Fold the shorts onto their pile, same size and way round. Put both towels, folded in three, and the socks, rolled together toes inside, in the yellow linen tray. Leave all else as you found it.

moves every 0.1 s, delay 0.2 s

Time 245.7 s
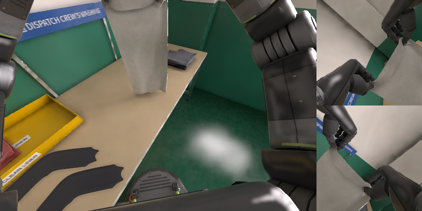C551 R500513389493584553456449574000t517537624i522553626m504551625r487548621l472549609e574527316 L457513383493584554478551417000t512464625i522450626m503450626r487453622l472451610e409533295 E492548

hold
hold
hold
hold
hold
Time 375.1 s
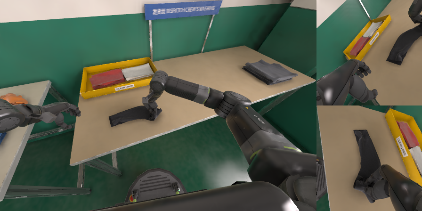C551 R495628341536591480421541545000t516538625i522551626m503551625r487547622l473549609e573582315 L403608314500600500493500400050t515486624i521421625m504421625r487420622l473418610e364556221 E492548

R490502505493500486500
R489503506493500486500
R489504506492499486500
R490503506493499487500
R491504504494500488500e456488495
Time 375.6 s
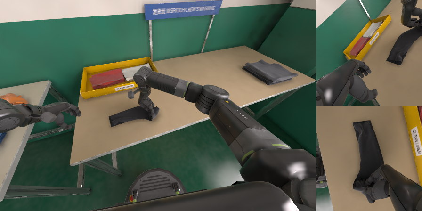C551 R491629344557576467434565537000t516538625i522551626m503551625r487547622l473549609e553577319 L403608314500600500493500400050t515486624i521421625m504421625r487420622l473418610e364556221 E492548

R493503503496500491500e464487495
R495502503497500494500e471490495
R498501502499500497500e483495496
hold
hold
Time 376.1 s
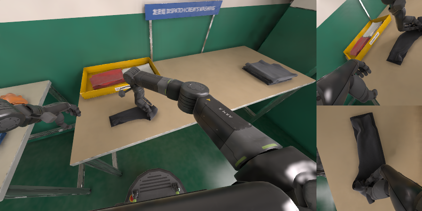C551 R487630346568562461446579530000t516538625i522551626m503550625r487547622l473549609e533572317 L403609314500600500493500400050t515486624i521421625m504421625r487420622l473418610e364556221 E492548

R502499499
hold
hold
hold
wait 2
R501498499
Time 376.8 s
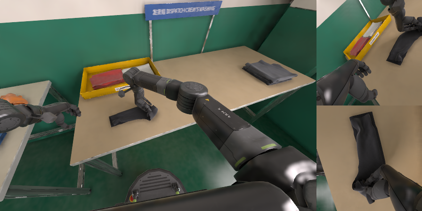C551 R487631346568562461446579531000t516538625i522551626m503550625r487547622l473549609e532572317 L403609314500600500493500400050t515486624i521421625m504421625r487420622l473418610e364556221 E492548

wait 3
R499500500
R497501500
R495502500
R495502501
hold
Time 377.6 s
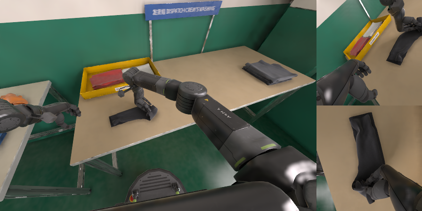C551 R486631346568562461446579531000t516538625i522551626m503550625r487547622l473549609e531571316 L403609314500600500493500400050t515486624i521421625m504421625r487420622l473418610e364556221 E492548

hold
hold
hold
R499498500502500504500t503531485i497481491m501492496r500501500l500501500
R497497501504500508500t501519492i499491496m501499498r500507500l499506501
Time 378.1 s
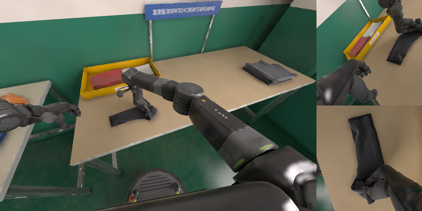C551 R485632347568562461446579531000t516538625i522551626m503550625r487547622l473549609e528571315 L403609314500600500493500400050t515486624i521421625m504421625r487420622l473418610e364557221 E492548

R497497502507500512500t500501498i499507500m501509500r499517502l499512501
R497498502508500514500t499492500i498508499m501514500r500512500l499514500
R497499502509500516500t499489500i498512499m500512500r501507499l500509500
R497499502509500517500t499489501i499511499r501505499l501506499
R497500502510500517500t500496500i500506500m500502500l501504500
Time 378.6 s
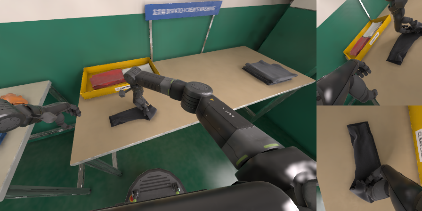C551 R483632348559574467436567537005t516538623i521556626m504558625r487560623l472560610e538573318 L403609314500600500493500400050t515486624i521421625m504421625r487420622l473418610e364557221 E492548

R498501501510500517500i501501500
R499501500509500517500t500501500l500502500e535510499
R500500500509500518500t500505499i501500500r500497500l500497500
R501500499509500517500t500510498i500498499m500498499
R502499499508500515500t500501500i499500500m500500501r500498500l500498500
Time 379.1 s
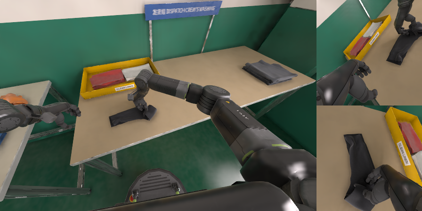C551 R480633350534592482419538545021t515529624i521565625m504565625r488565622l473567610e556578319 L403609314500600500493500400050t515486624i521421625m504421625r487420622l473418610e364556221 E492548

R502499498505500509500t500503500i499498500m500499500r500498500l500498500
R501499499t501506498i500496499m500498499
Ri500495499m500497499r500498500l500498500
Rt500503499i500498500r500498500l500498500
Rt500497501i500501501m500500501
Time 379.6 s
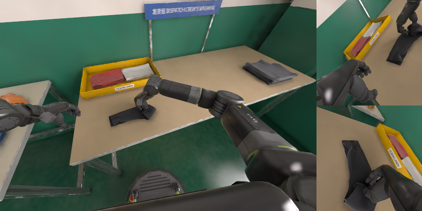C551 R479633350514599492414516548013t515535623i521563625m504564625r488561622l472563610e567582317 L403608314500600500493500400050t515486624i521421625m504421625r487420622l473418610e364556220 E492548

Rt499495502
Rr500499500l500499500
Rt500497501
Rr500499500l500499500
hold
Ri500501500
R501497500500500501500t500498500
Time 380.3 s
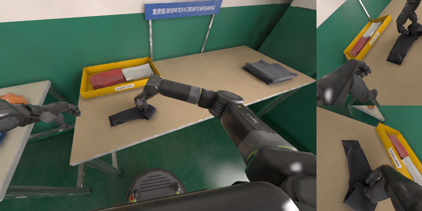C551 R479633350514599492414517548013t516534624i521562625m504562625r488558622l472560609e567582317 L403608314500600500493500400050t515486624i521421625m504421625r487420622l473418610e364556220 E492548

R501493500501500502500t500495501i500504501m500503501r500505500l500505500
R501488500502500503500t500490501i500508501m500508500r500508500l499511500
R501484500503501505500t500489501i500509500m500509500r500513500l501510500
R502482498503501507500r500509500l501509500
R507483496505500509500r500507500l501506500
R513485494506500510500
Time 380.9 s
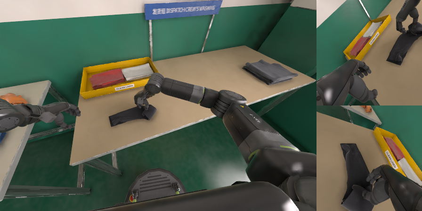C551 R479629350510599494414512549028t515526625i521569626m504569625r488566622l472569610e570581316 L403608314500600500493500400050t515486624i521421625m504421625r487420622l473418610e364556220 E492548

R518488491506500512500
R520491489506500512500
R520495489506500511500
R519497490506500510500
R517499491505500509500
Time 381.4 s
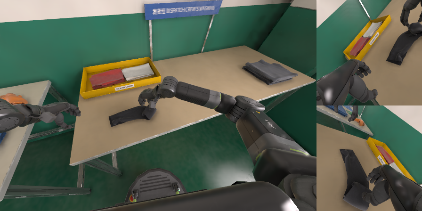C551 R485622347490599505414489549035t515522625i521572625m504572625r488573622l473575610e584584311 L403608314500600500493500400050t515486624i521421625m504421625r487420622l473418610e364556220 E492548

R515499492504500508500
R511499494503500506500e518500488
R508500495502500504500e512499492
hold
R502500499
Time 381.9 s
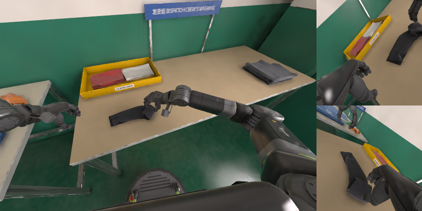C551 R492622344477596513416473548035t515522625i521572625m504572625r488573622l473575610e597587303 L403608314500600500493500400050t515486624i521421625m504421625r487420622l473418610e364556221 E492548

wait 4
R501500500
hold
hold
R501500500
hold
hold
hold
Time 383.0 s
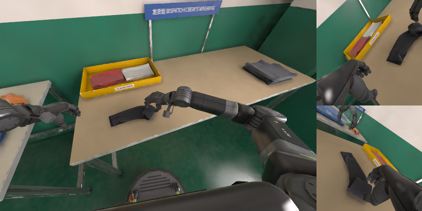C551 R492622343476596513417472548035t515522625i521572625m504572625r488573622l473575610e599587302 L403608314500600500493500400050t515486624i521421625m504421625r487420622l473418610e364556221 E492548

R503499500 B500501501
R506499500 B500502503
R510499500500501500500 B500504506
R513499500500502500500 B500505508
R517499501500502500500 B501507511
R520499501500503500500 B501509513
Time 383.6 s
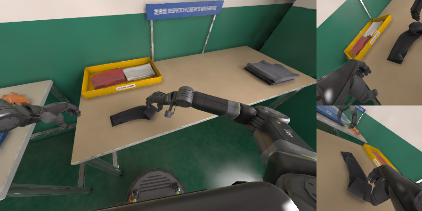C551 R495622343476596514417473549035t515522625i521572625m504572625r488573622l473575610e601587301 L403608314500600500493500400050t515486624i521421625m504421625r487420622l473418610e364556221 E492548

R524499501500503500500 B501511515
R527499500500504500500 B500512517
R530499499500504500500 B501513519
R532500499500504500500 B501514521
R534500499500504500500 B501515522
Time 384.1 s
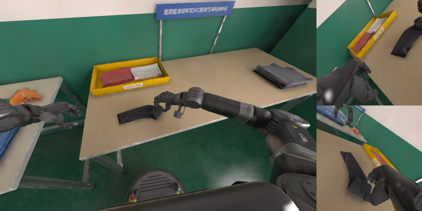C551 R506622344477596515420472553035t515522625i521572625m504572625r488573622l473575610e610584294 L403608314500600500493500400050t515486624i521421625m504421625r487420622l473418610e364556221 E492548

R535500499500505500500 B500516523
R537499498500505500500 B501517524
R538499497500505500500 B501517525
R538500496500505500500 B501517525
R538500496500505500500 B501517525
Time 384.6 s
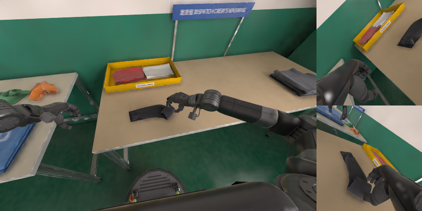C551 R524622343478596517425472559035t515522625i521572625m504572625r488573622l473575610e622578284 L403608314500600500493500400050t515486624i521421625m504421625r487420622l473418610e364556222 E492548

R537499495499505500500 B501517524
R536499495499505500500 B501516524
R535500494500505500500 B500516523
R533500494500504500500 B501515522
R530499494500504500500 B501514521
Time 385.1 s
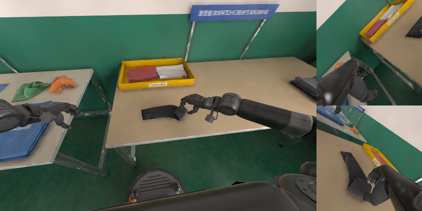C551 R543622341479596519430472566035t515522625i521572625m504572625r488573622l473575610e632569270 L403608314500600500493500400050t515486624i521421625m504421625r487420622l473418610e364556222 E492548

R528500495500504500500 B501513519
R525501495500503500500 B500512517
R522500495500503500500 B500510515
R519499496 B500509513
R516500496499502500500 B501507510
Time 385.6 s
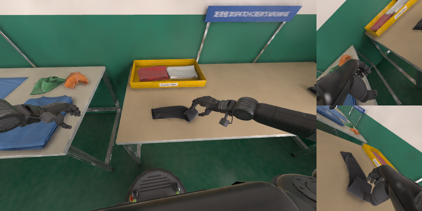C551 R557622338481596521435472570035t515522625i521572625m504572625r488573622l473575610e636559260 L403608314500600500493500400050t515486624i521421625m504421625r487420622l473418610e364556221 E492548

R512500498 B501505508
R507500499500501500500 B500503505
R505500500500501500500 B500502503
hold
hold
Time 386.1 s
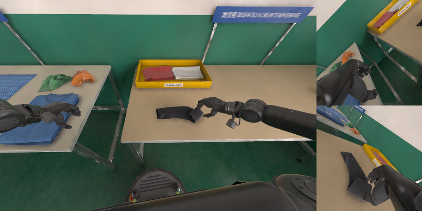C551 R563622337481596521437472572035t515522625i521572625m504572625r488573622l473575610e637554256 L403608314500600500493500400050t515486624i521421625m504421625r487420622l473418610e364556221 E492548

hold
R500503500501500501500
R500508499
R500513499502500501500
R500517499503500502500
R500518500503500503500
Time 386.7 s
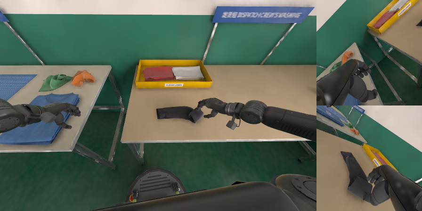C551 R564623336481596521437471572035t515522625i521572625m504572625r488573622l473575610e636554256 L403608314500600500493500400050t515486624i521421625m504421625r487420622l473418610e363556221 E492548

R500518500503499502500
R499516501
R498514501
R498510502
R499507502
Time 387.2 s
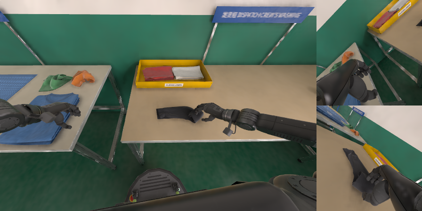C551 R563632336477594526437466570035t515522625i521572625m504572625r488573622l473575610e636558258 L403608314500600500493500400050t515486624i521421625m504421625r487420622l473418610e363556221 E492548

R500503502
R500501501
hold
hold
hold
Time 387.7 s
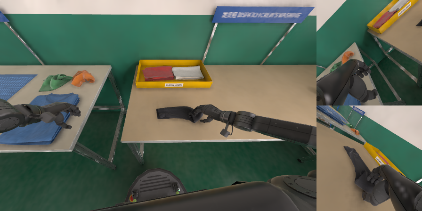C551 R563635337478594526438466570035t515522625i521572625m504572625r488573622l473575610e635560259 L403608314500600500493500400050t515486624i521421625m504421625r487420622l473418610e363556221 E492548

hold
R499500501
R498500501
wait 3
Rt500507500i500496500m500495500r500494500l500496500
R500499500499500501500
Rt500507500i500496500m500495500r500494500
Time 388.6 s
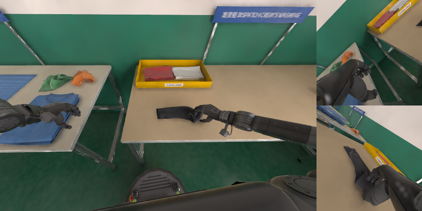C551 R563635337478594526438466570035t515522625i521572625m504572625r488573622l473575610e635561259 L403608314500600500493500400050t515486624i521421625m504421625r487420622l473418610e363556221 E492548

R500498502t500506500i500496500m500495500r500494500l500495500
Ri500496500m500495500r500494500
R499499502t500505500i500496500m500495500r500494500l500495500
Rt500505500i500496501m500495500r500494500l500494500
R499499501t499505500i500496501m500495500r500494500l500494500
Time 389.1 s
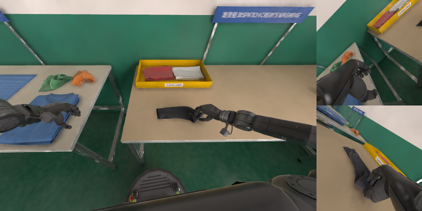C551 R562635337477594525438466571019t515531625i521566625m504564625r488563622l473568610e635560259 L403608314500600500493500400050t515486624i521421625m504421625r487420622l473418610e363556221 E492548

Rt499506500i500495500m500494500r500494500l500494500
Rt500506499i500492499m500494499r500494499l500494500
Rt500507499i500492499m500494499r500494499l500494500
Rt500508499m500494499r500494500l500494499
Ri500493500r500495500l500494499
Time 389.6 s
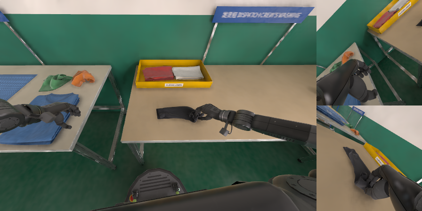C551 R562635337477594525438466571006t515537625i521560626m504557626r488554622l472559610e635560260 L403608314500600500493500400050t515486624i521421625m504421625r487420622l473418610e363556221 E492548

Rt500503499i500492499m500494499r500496500l500494500
Ri500490498m500493499
Ri499494498
Rt501513497i499493498m501497499
Rt502527491i498487495m501495496
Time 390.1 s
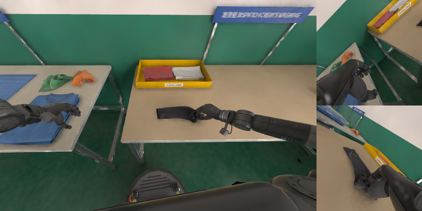C551 R562635337477594525438466571003t515535626i522554627m503552626r487548622l472550610e635560260 L403608314500600500493500400050t515486624i521421625m504421625r487420622l473418610e363556221 E492548

Rt504538484i498482492m501492495
Rt505540481i498479491m501490494
hold
hold
R500498502499501498500
R499496502496500496500
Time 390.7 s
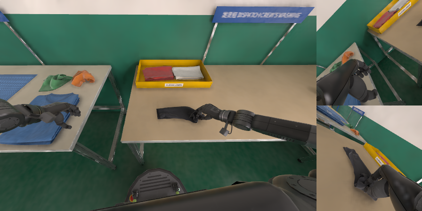C551 R562635337477594525438466571001t515537626i521552626m504552626r487547622l472549610e635560260 L403608314500600500493500400050t515486624i521421625m504421625r487420622l473418610e363556221 E492548

R498492503493499493500e499496508
R496490503490497491500e497496513
R495488504489497489500e496499515
R494489503488497488500
R494491504489497489500
